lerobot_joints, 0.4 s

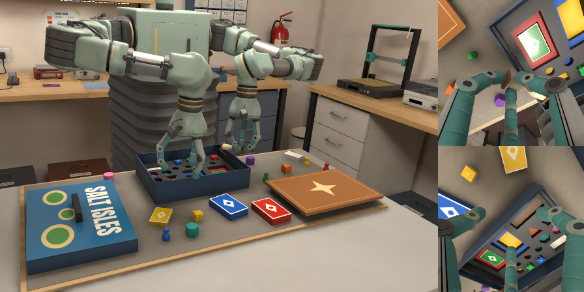R joints 92 35 -100 102 -122 102 30, 493 -175 107, -3 -6 -100, -100 -9 3, 79, tips 0 -48 147, 41 23 147, -41 24 147. L joints 80 24 -85 113 -138 110 -49, 441 47 104, 6 -6 -100, -20 -98 5, 17, tips 0 16 147, 14 -8 146, -15 -9 146. Torso joints 408. Base. Camera 1250 -615 501, -76 54 -36, 56 82 6
{"right_j1.pos": 92.1, "right_j2.pos": 34.9, "right_j3.pos": -100.0, "right_j4.pos": 101.7, "right_j5.pos": -121.9, "right_j6.pos": 101.8, "right_j7.pos": 29.7, "right_grip.pos": 55, "right_thumb_x.pos": 0.0, "right_thumb_y.pos": -47.7, "right_thumb_z.pos": 147.1, "right_index_x.pos": 40.9, "right_index_y.pos": 23.3, "right_index_z.pos": 146.6, "right_middle_x.pos": -40.9, "right_middle_y.pos": 23.9, "right_middle_z.pos": 146.7, "left_j1.pos": 79.7, "left_j2.pos": 24.2, "left_j3.pos": -84.7, "left_j4.pos": 112.7, "left_j5.pos": -137.7, "left_j6.pos": 110.4, "left_j7.pos": -49.5, "left_grip.pos": 12, "left_thumb_x.pos": 0.0, "left_thumb_y.pos": 15.8, "left_thumb_z.pos": 146.6, "left_index_x.pos": 14.4, "left_index_y.pos": -8.4, "left_index_z.pos": 145.8, "left_middle_x.pos": -15.1, "left_middle_y.pos": -8.8, "left_middle_z.pos": 146.3, "t1.pos": 408.2, "forward.pos": 0.0, "left.pos": 0.0, "turn_left.pos": 0.0}

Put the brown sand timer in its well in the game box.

{"right_j1.pos": 90.5, "right_j2.pos": 40.5, "right_j3.pos": -103.0, "right_j4.pos": 88.6, "right_j5.pos": -121.6, "right_j6.pos": 101.3, "right_j7.pos": 25.1, "right_grip.pos": 56, "right_thumb_x.pos": 0.0, "right_thumb_y.pos": -47.6, "right_thumb_z.pos": 147.1, "right_index_x.pos": 40.4, "right_index_y.pos": 23.8, "right_index_z.pos": 147.1, "right_middle_x.pos": -41.2, "right_middle_y.pos": 24.3, "right_middle_z.pos": 146.6, "left_j1.pos": 78.5, "left_j2.pos": 8.3, "left_j3.pos": -84.3, "left_j4.pos": 104.0, "left_j5.pos": -148.2, "left_j6.pos": 116.4, "left_j7.pos": -12.0, "left_grip.pos": 2, "left_thumb_x.pos": 0.0, "left_thumb_y.pos": 11.7, "left_thumb_z.pos": 144.9, "left_index_x.pos": 10.4, "left_index_y.pos": -6.1, "left_index_z.pos": 143.9, "left_middle_x.pos": -9.7, "left_middle_y.pos": -5.5, "left_middle_z.pos": 143.9, "t1.pos": 408.9, "forward.pos": -0.2, "left.pos": -0.2, "turn_left.pos": 0.0}
